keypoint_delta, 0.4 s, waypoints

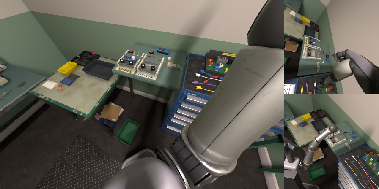R 245 6 367, 0 100 0, -44 0 90, 81, tips 13 -10 103, 18 89 104, 3 90 105, -11 90 102. Base. Head -26 54. Camera 506, -1 82 58, 100 1 0

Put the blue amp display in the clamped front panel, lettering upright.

R494501502500500500500501500 B546409638
